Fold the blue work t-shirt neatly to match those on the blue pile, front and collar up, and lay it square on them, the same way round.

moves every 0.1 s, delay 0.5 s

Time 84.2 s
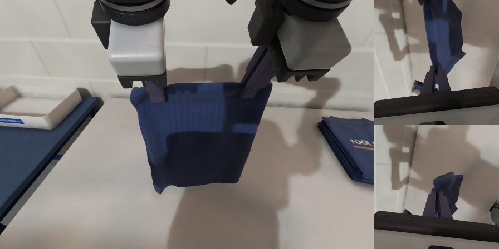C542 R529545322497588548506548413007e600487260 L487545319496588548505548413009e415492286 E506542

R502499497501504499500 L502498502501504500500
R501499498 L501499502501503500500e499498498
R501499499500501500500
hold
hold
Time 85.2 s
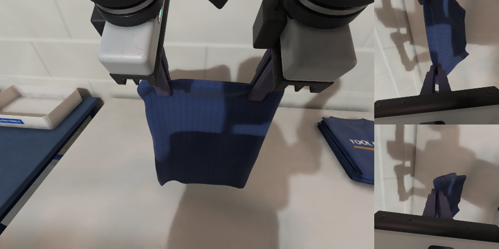C542 R532543318505585552492553415007e598483256 L489543323505585553492553416009e411494285 E506542

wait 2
B500500498
B498500491
B493500481
L501499499 B489500469
R501499498 B486501458
B483501449
L500500500500501501500 B479501441
R501499499 B477501434
L501499499 B476502429
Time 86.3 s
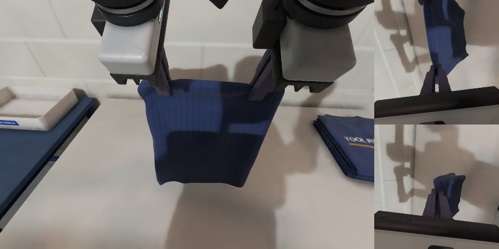C542 R532543318505585552492553415007e598483256 L489543323505585553492553416009e411494285 E506542

B475502426
B474502425
B474502425
B475502426
B477501430
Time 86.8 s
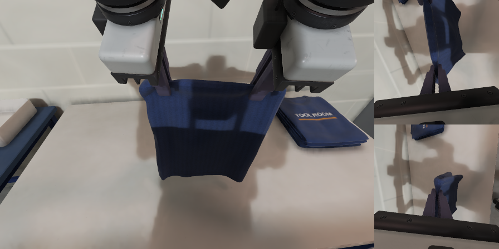C542 R532543318505585552492553415007e599483256 L490543323505585553491553416009e411494286 E506542

R500500500500501500500 B479501435
B481501442
B483501451
R499500500 B486501461
R499500501 L499500500 B490500471
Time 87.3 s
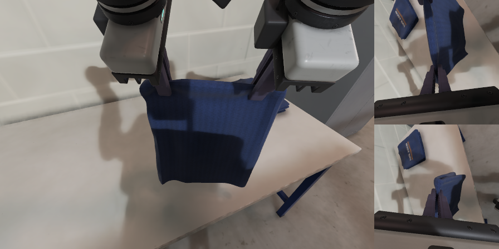C542 R532543318505585553492553415007e599483256 L490543323505585553491553416009e412494286 E506542

B494500482
R499500501500500500500 L499500501500500500500 B498500492
B501500493
R499500501 B503500485
L500500500 B504500473
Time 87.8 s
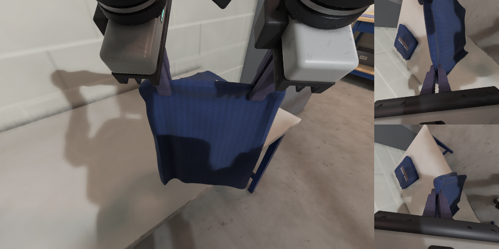C542 R532543318505585553492553416007e598483256 L490543323505585553491553416008e412494286 E506542

R502500500 L501500500 B506500462
B507499452
R501500500 L501500500 B509499444
B510499437
L501500500 B511500431
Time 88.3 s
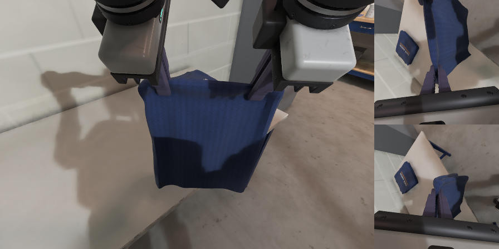C542 R532543319505585553492553416007e599483256 L490543323505585553492553416008e412494286 E506542

B511500427
R501499499 B511499425
L500500500500501500500 B512499424
B512499425
L500500500 B511499428
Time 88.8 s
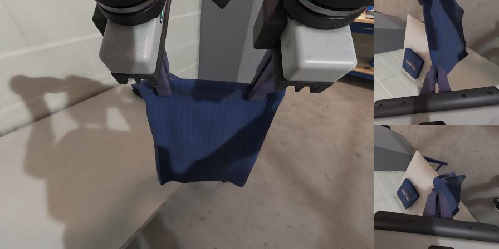C542 R532543319505585553492553416007e599483256 L490543323505585553492553416008e412494286 E506542

B510499432
R500500499 B510500438
B509500446
R499500501 B507500455
B505499464
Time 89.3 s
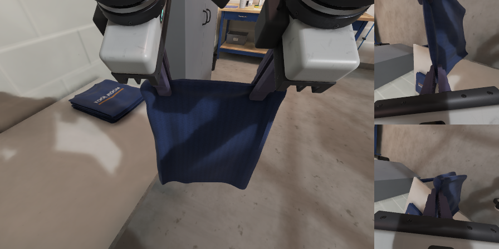C542 R532543318505585553492553416007e599483256 L490543323505585553491553416008e411494286 E506542

L499499499 B504499474
B503500485
R498500500 L498500500500500500500
B505500501
B513500501
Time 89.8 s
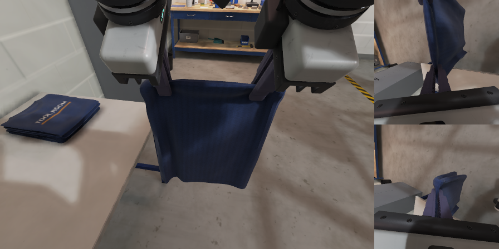C542 R532543318505585553492553416007e599483256 L490543323505585553491553416008e412494286 E506542

B521500500
B529500500
B536500500
B542500500
B547500500
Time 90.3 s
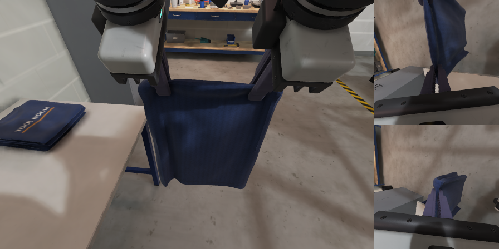C542 R532543319505585553492553416007e599483257 L489543323505585553492553416008e411494286 E506542

B553500499
B558500499
B561500500
B564500500
B567500500
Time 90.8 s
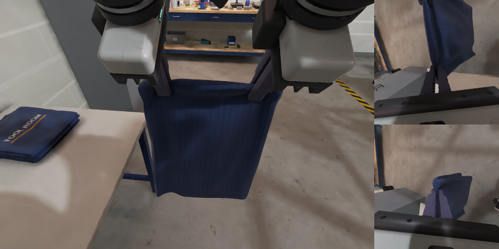C542 R532543319505585553492553416007e598483257 L489543323505585553492553416008e411494286 E506542

B569500500
B570500500
B569500500
B568500500
B566500500
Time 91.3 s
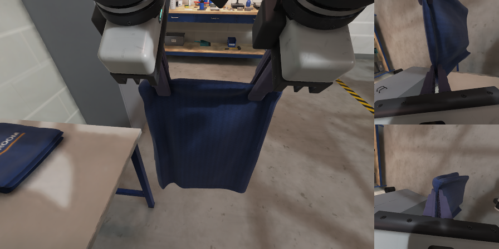C542 R532543319505585553492553416007e598483256 L489543323505585553492553416008e411494286 E506542

B564500500
B561500500
B557500500
B552500500
B546500500
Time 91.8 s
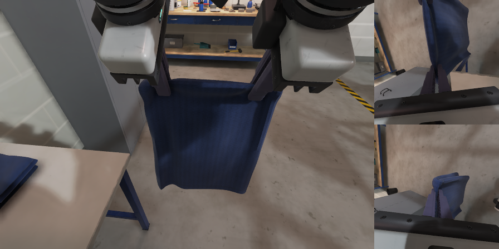C542 R532543319505585553492553416007e598483256 L489543323505585553492553416008e411494286 E506542

B540500500
B533500500
B526500499
B519500499
B512500500
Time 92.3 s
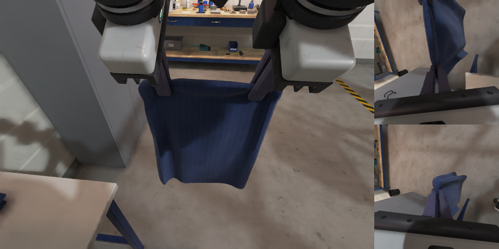C542 R532543318505585553492553415007e598483256 L489543323505585552492553415008e411494285 E506542

B505500501
B501500504
B501500509
B503500516
B505500524
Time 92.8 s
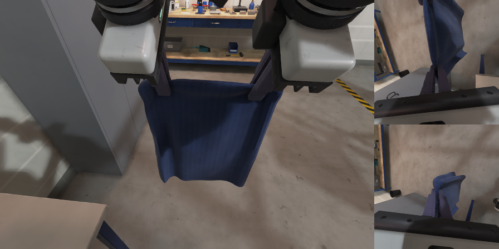C542 R532543318505585552492553415007e598483256 L489543323505585552492553415008e411494285 E506542

L499500500 B507500531
B508500537
B508500542
R499500501 B509501548
L499500500 B510501554
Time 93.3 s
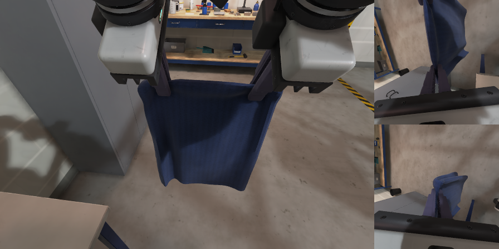C542 R532543319505585553492553416007e598483256 L489543323505585553492553416008e411494286 E506542

B511501559
B512500563
B513500568
R500499500500499500500 L500499500500499500500 B514501572
B514501574
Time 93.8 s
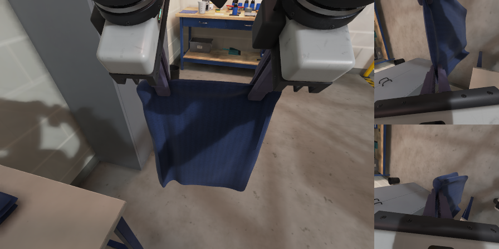C542 R531543319505585553492553416007e598483256 L489543323505585553492553416008e411494286 E506542

R499500500 B514501577
B515501579
L499500500 B516501581
B516501582
L499500500500499500500 B515502582
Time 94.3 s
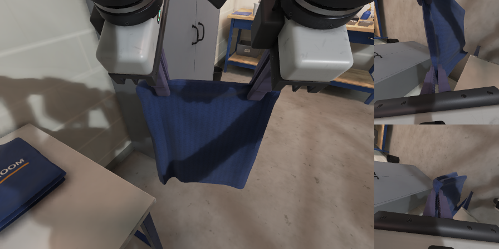C542 R531543319505585553492553415007e598483257 L489543323505585553492553416008e411494286 E506542

B515502581
B515501581
B515501580
B515501577
B514501575
